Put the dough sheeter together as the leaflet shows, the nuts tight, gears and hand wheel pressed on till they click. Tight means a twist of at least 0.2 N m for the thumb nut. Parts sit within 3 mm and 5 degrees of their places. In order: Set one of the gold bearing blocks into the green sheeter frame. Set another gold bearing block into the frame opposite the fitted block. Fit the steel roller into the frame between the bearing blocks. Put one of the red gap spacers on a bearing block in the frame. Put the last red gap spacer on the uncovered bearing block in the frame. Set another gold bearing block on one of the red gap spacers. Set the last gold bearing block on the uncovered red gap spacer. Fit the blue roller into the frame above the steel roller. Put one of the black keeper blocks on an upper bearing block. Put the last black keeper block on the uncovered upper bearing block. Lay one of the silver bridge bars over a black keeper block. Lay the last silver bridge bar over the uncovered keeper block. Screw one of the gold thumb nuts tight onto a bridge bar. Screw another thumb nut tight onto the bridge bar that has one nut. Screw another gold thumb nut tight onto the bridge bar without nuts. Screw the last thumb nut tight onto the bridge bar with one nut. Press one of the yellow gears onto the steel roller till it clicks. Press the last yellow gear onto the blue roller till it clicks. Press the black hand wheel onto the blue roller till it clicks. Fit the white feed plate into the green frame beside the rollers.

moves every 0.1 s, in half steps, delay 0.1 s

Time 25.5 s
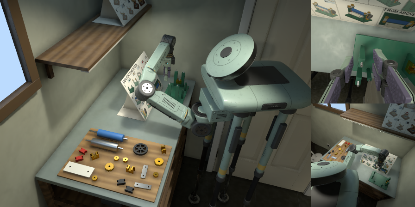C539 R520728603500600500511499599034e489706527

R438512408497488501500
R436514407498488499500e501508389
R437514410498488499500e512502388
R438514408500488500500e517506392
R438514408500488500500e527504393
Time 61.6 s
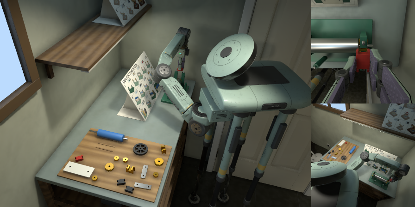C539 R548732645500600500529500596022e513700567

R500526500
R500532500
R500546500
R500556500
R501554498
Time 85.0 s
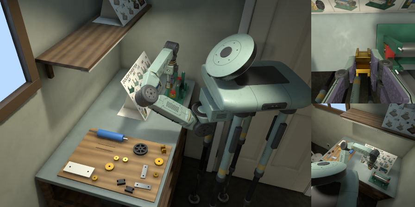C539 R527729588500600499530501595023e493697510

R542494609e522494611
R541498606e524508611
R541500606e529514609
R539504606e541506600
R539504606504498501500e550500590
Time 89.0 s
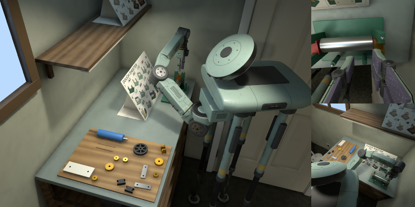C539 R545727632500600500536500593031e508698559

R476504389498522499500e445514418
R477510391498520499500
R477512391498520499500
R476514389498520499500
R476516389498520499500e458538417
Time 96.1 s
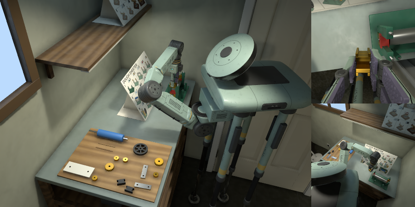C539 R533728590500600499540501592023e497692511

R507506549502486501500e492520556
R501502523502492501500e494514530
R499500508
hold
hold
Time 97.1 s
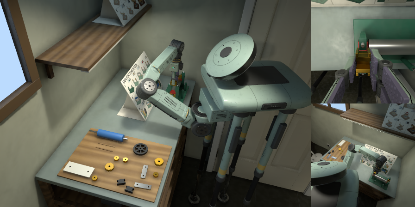C539 R535735602500600500529500596023e492700527

R500534500
R500540500
R500542500
R498532499
R500522500
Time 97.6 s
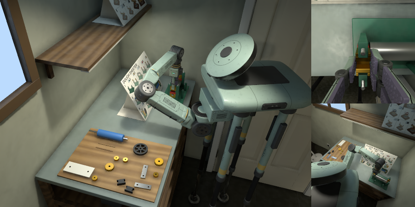C539 R535745602500600500529500596023e490704526

R500510500
hold
hold
R500500500500500500510
R500500500500500500508
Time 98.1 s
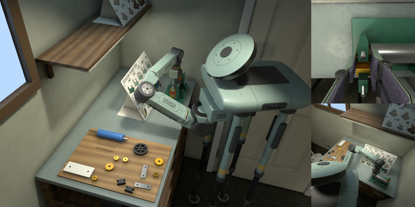C539 R535746602500600500529500596024e489705526

hold
hold
R500486500
R500464500
R500444500e511482506
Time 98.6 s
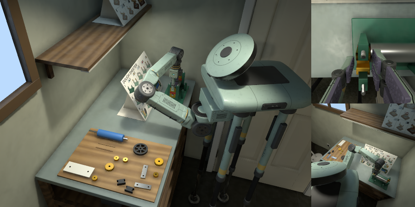C539 R535743602500600500529500596031e490703526

R499430497e513480506
R491434491
R479446474
R460466455
R445484437
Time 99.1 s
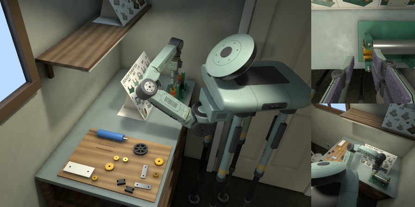C539 R532729598500600500529500596031e492700525

R434496425
R429506422e479538417
R428512419498498499525e489530406
R428518419e506514394
R430518420e521502387
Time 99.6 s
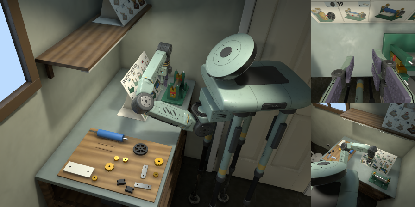C539 R514729578501600500529500596033e488706503

R432520420499500502500e524510396
R429520422e531508401
R427522421e530514409
R431522422e538506418
R430524424e547498421
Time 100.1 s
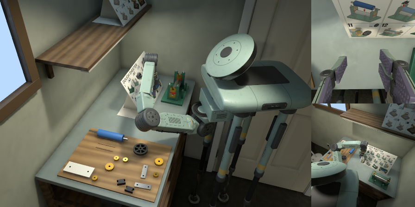C539 R495735556500600500529499596056e495709475

R428524424e546500431
R428524425e533514444
R425526429e535506453
R424528431500498500500e528508461
R423528432
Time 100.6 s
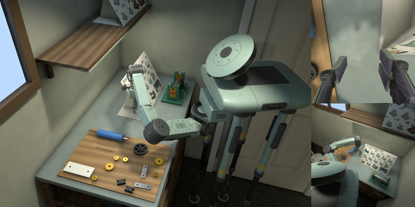C539 R476742536501600500528500596056e506711458

R420532436e515514475
R418534435e519500481
R418532435
R422530438
R426532444
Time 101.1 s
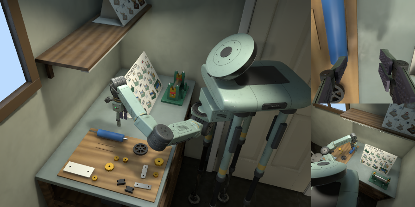C539 R455750518501600501528499596056e510714451

R437528454
R454518468
R472510482
R489504494499498502500
R498502499
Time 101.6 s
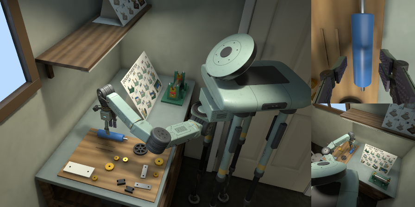C539 R443755508501600501528499596056e508719451

hold
hold
R500516500
R500532500
R500542500500502500500
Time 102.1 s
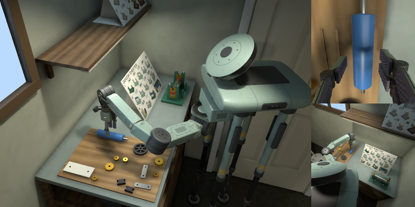C539 R443758508500600500527500596056e508719451

R500542500
R500538500
R500528500
R500516500
hold
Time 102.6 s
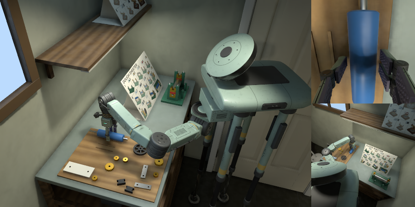C539 R443767508500600500528500596056e508724449

hold
R500498500500500500477
hold
hold
hold
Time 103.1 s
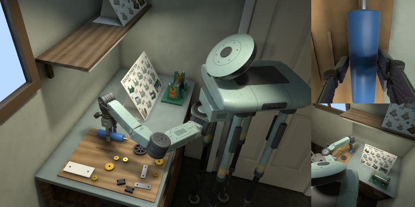C539 R443767508500600500528500596045e508724449

hold
hold
hold
hold
hold
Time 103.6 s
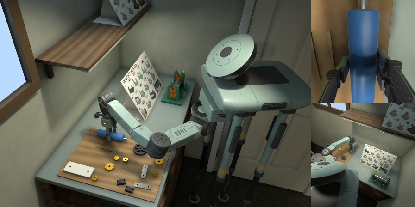C539 R443767508500600500528500596043e508724449

hold
R506480502
R516458503
R541438509499506502500
R566430516499514502500
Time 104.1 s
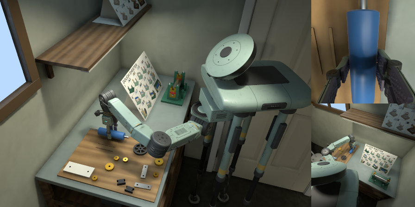C539 R445762508500600500528500596042e509722449

R585432522500522500500
R595440525501526498500
R601448527501528498500e542456489
R602452530501528498500e543452491
R601454533501526498500
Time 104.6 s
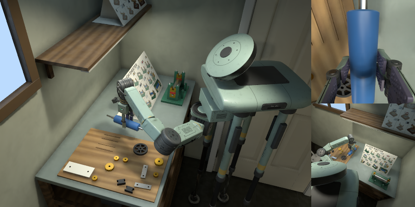C539 R468747515499600500548500588042e518713445

R599458537501526498500
R598462541499528497500
R598464547499530497500
R594468559501530498500
R587472569501530498500e465484537
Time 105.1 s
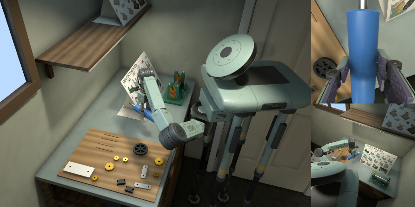C539 R494737526499600499568501573042e523706445

R577476580501532498500e451480553
R565478589501534498500e450468568
R559480595501534498500e448466580
R558482599503536499500e439476594
R553484600503536499500e425494610
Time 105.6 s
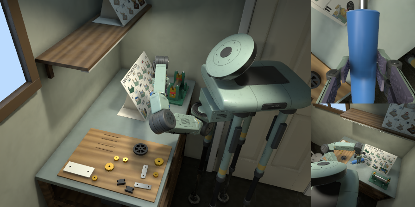C539 R512732549500600499587501550042e512698461

R551484601502538501500e431496620
R549486601500536500500e441500628
R549488601501534498500e455500630
R549488605503534499500e460510639
R548492602502532501500e480504630
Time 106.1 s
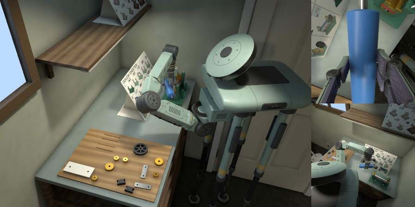C539 R525728576500600499598500518042e496697493

R546496602502532501500e498494620
R542500602502532501500e502506621
R539504606503532499500e501522629
R534508608503530499500e513522620
R529510602502526501500
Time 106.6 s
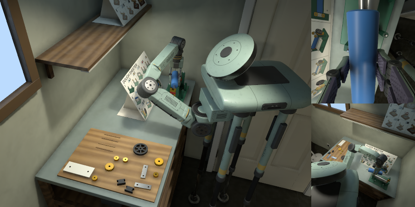C539 R536729603500600499599500489042e493699528

R525510595502526501500
R517506575502520501500
R511504550502514501500
R504500525
R499498508
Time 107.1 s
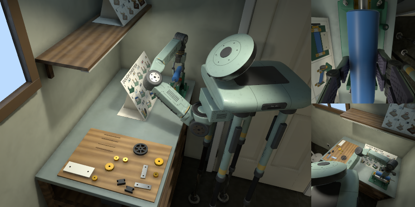C539 R542731623500600499596500471042e500701549

hold
hold
R499518497
R499538497
R498546499
